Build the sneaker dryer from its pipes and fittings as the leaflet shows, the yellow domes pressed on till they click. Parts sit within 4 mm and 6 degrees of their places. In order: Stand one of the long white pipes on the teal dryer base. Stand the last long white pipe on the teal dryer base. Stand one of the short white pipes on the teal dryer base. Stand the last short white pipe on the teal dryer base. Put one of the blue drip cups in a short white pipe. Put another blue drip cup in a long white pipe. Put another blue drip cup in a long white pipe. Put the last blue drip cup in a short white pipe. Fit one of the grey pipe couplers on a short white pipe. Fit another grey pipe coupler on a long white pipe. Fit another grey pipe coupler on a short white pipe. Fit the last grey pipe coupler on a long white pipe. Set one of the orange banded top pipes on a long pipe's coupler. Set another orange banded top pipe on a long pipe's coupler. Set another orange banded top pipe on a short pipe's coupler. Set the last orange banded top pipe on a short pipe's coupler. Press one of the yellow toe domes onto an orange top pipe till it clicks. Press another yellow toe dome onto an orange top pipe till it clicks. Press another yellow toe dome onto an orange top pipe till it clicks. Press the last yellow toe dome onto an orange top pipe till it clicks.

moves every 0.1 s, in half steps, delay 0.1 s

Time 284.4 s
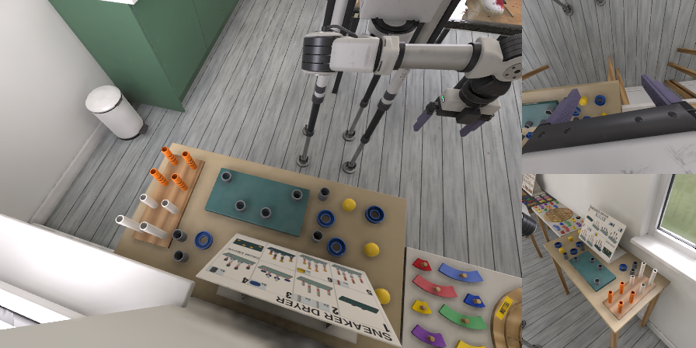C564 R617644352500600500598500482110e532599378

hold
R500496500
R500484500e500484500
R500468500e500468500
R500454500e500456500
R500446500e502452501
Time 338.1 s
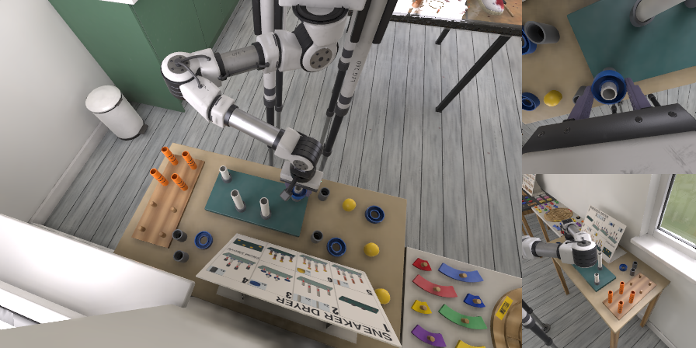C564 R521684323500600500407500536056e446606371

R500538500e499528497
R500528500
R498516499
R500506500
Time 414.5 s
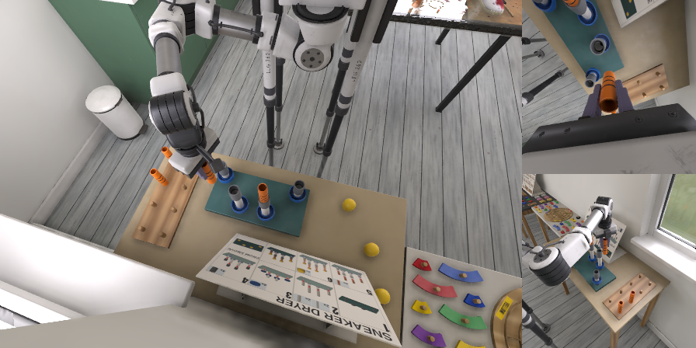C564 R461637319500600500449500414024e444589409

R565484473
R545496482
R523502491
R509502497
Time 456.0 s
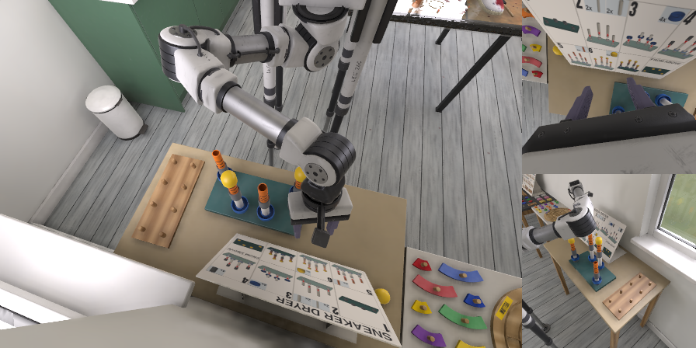C564 R526638278502596472400500494062e459581357

R589534434484532502500e567530405
R588536436484532502500e578528407
R588534436484530502500e590516413
R587532437483530503500e598510421
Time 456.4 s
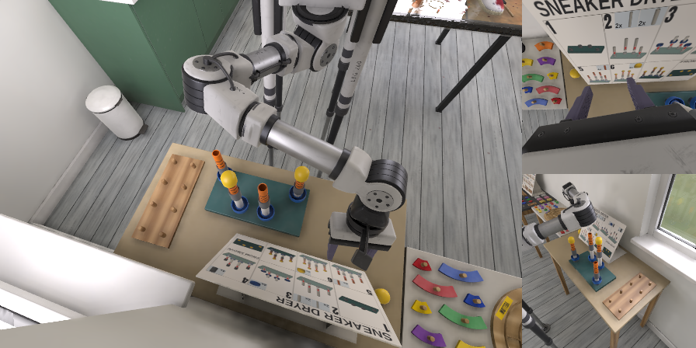C564 R544645266494593463401500516062e473585338

R587532437485530505500
R585534436484532506500
R585536436484532506500
R584538438486530507500
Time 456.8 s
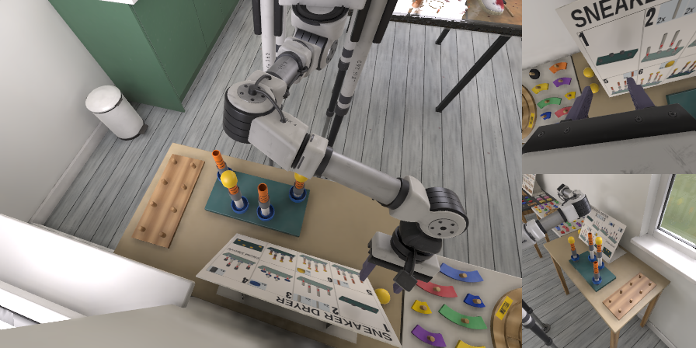C564 R564652251481588456408500539062e500589320

R579544442486528507500
R560568456489522505500
R540592471492516504500
R521606483
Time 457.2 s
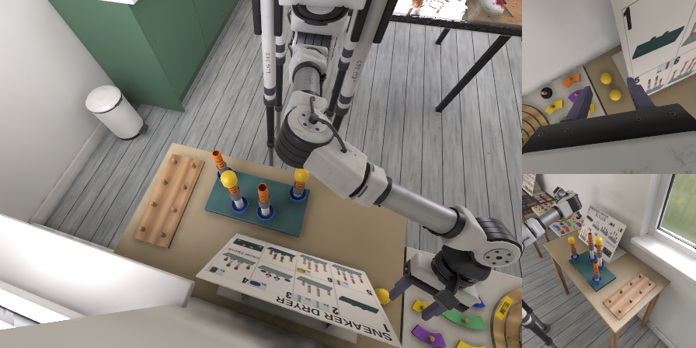C564 R578661242470584454416500554062e517595314

R512602489496504502500
R504582493
R502558497499502502500
R501530498
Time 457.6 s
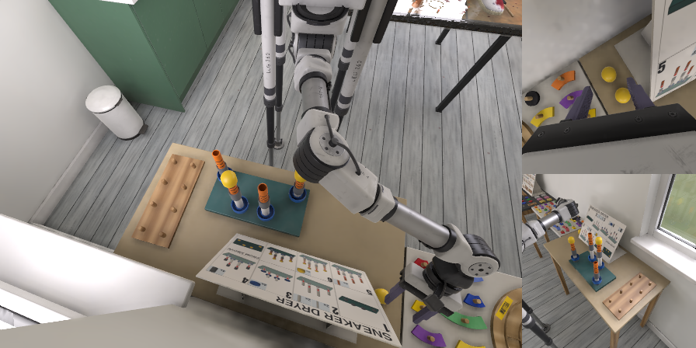C564 R581681240467582453419500558062e525607312

hold
hold
R500500500
hold
hold
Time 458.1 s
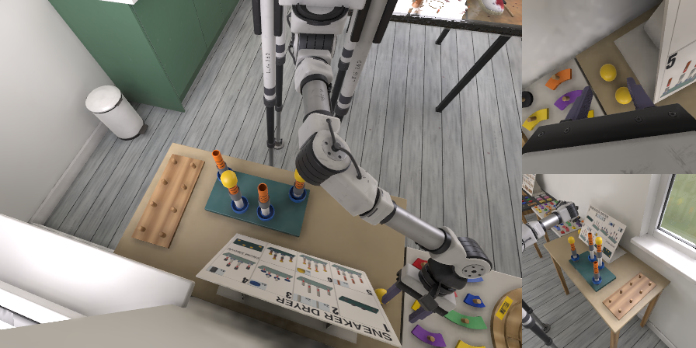C564 R581685239466582453419500558062e527609312

R493516488
R487534477
R479548470
R481550471
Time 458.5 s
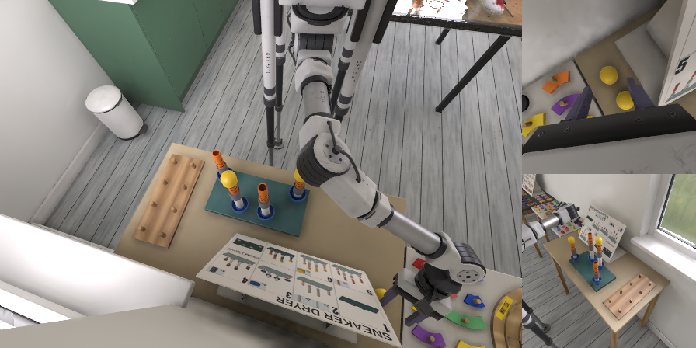C564 R579690236466582454419500558062e528613312

R480548472
R482544476
R484534480
R490524486
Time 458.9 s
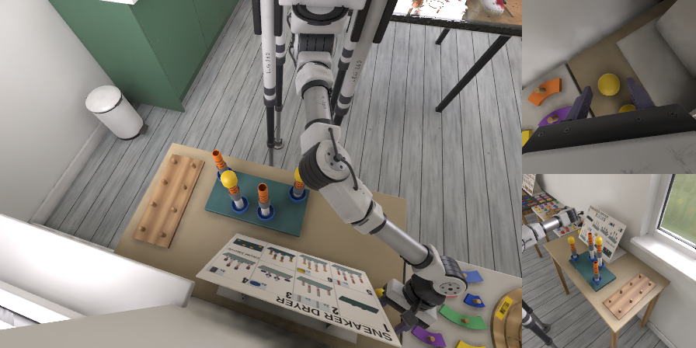C564 R575698231466582454419500558062e529618312

R496512492
hold
hold
R500500500500500500463
hold
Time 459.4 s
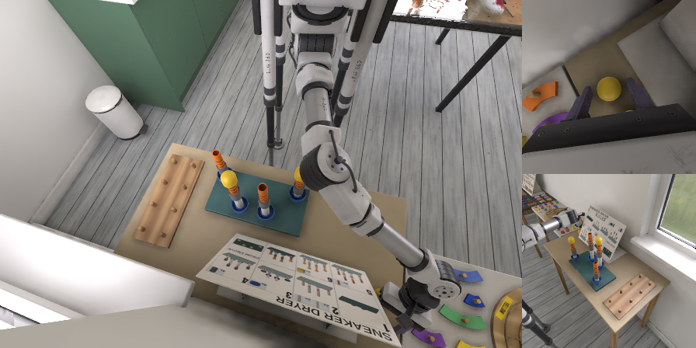C564 R574701229466582453419500558062e530620312

hold
hold
hold
hold
hold
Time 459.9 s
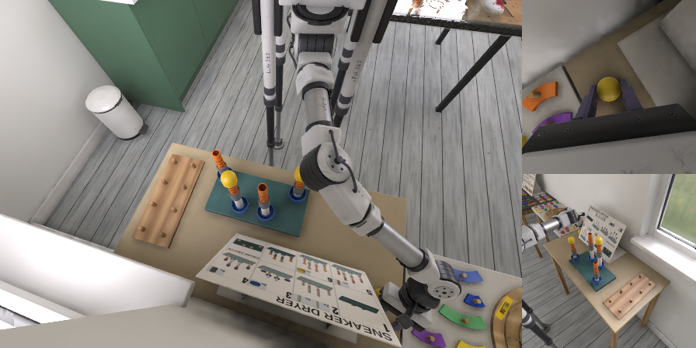C564 R574701229466582454419500558039e530620312

hold
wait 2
R510478514
R520452528
R528424538
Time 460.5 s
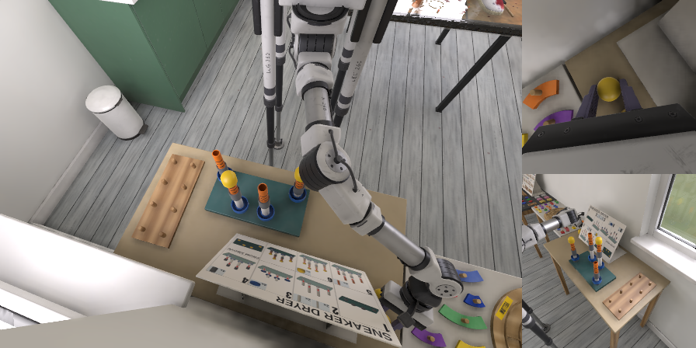C564 R576698231466582453419500558038e530620312

R527408542
R514396540500502500500
R494392534500504500500
R470392531500508500500
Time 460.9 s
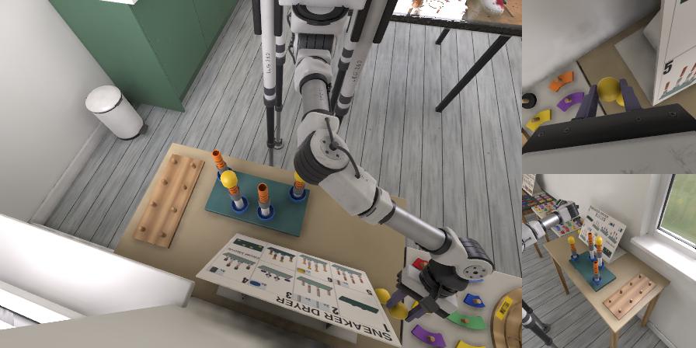C564 R579677240466582453419500559038e524605312

R458396532502510501500
R443404539502512501500
R432416546500512500500
R419436554500516500500
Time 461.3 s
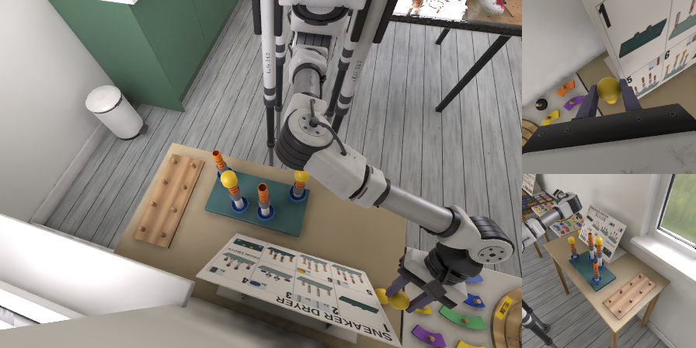C564 R569657248463582455423501564038e512593315

R410452561503518499500
R405462564503518499500e420456541
R403464568502518501500
R403464568500520500500
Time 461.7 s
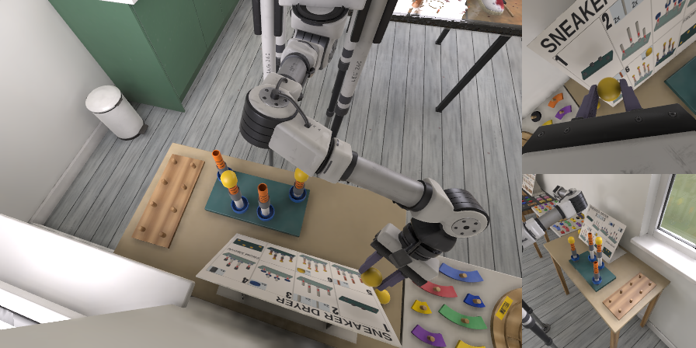C564 R553650259459582460430501572038e499586321

R404464566502520501500
R404466566502518501500
R406464567502518501500
R405464569500520500500
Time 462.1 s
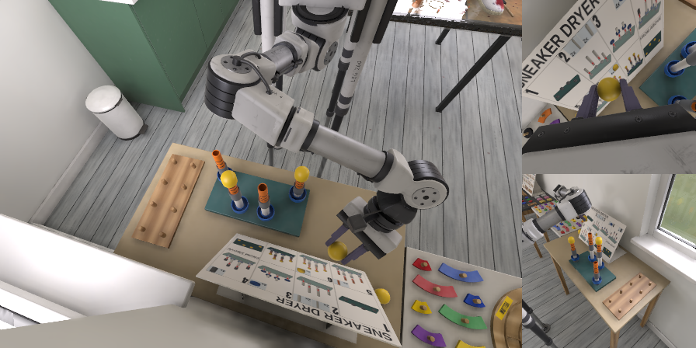C564 R534643272454582465439500580038e484578332

R406464567500520500500
R404466566503518499500e433482580
R404464566503518499500e428510577
R403464568500520500500e430518581
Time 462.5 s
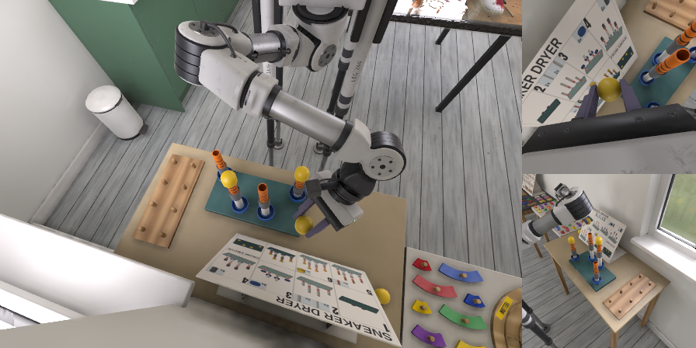C564 R515635285451582471450500587038e470573347

R404466566500520500500
R407472566502518501500
R411478563502518501500
R428490551500514500500
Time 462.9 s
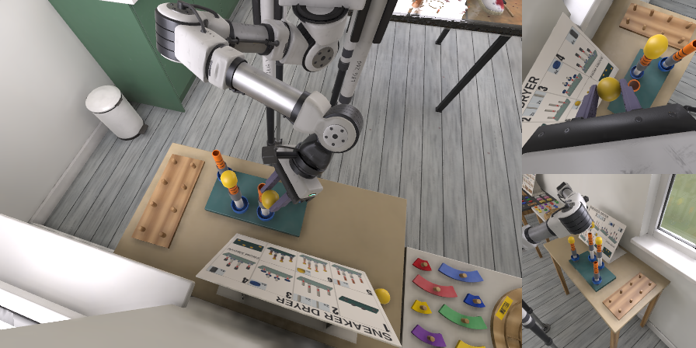C564 R496629299447582478461500592038e457574365

R450498536500510500500
R476500518
R491500506
hold
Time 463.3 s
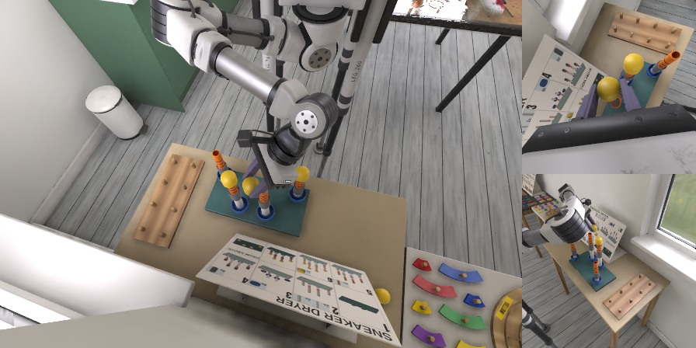C564 R488628305446582481467500594038e452574377

hold
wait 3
R514506507
R527514513
R532520514
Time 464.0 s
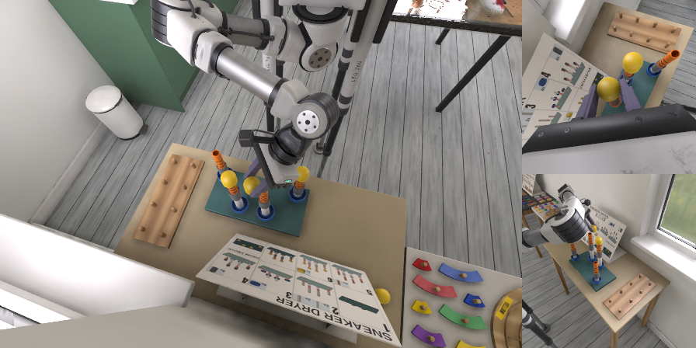C564 R489629306446582481467500594038e452574377

R527520510
R517520507
R507522504
R502524501
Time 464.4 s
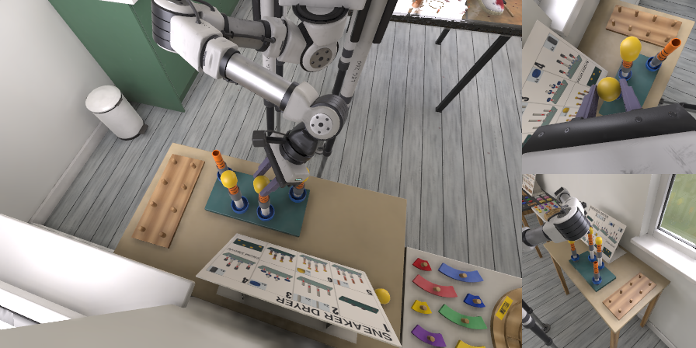C564 R493633308446582481467500594038e453575373

R500524500
R500524500
R500522500
hold
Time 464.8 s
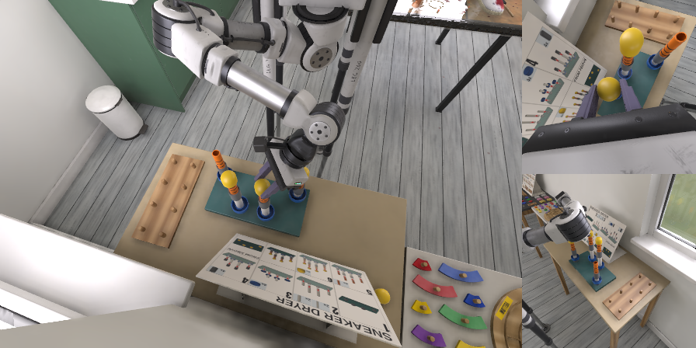C564 R494638308446582481467500594038e453577372

hold
R498510499
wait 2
R498506499501500498524
R498504499
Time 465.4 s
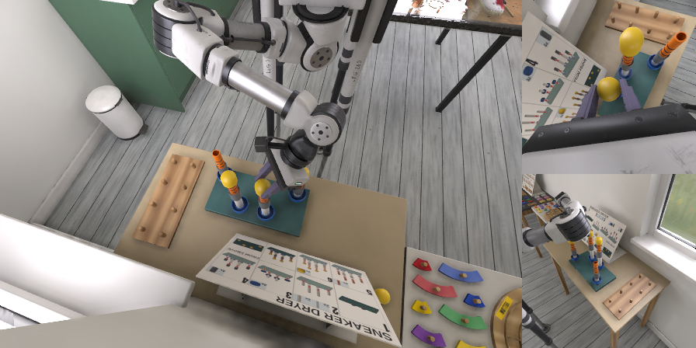C564 R494638308445581481467500594038e453577372

R498502499
hold
hold
hold
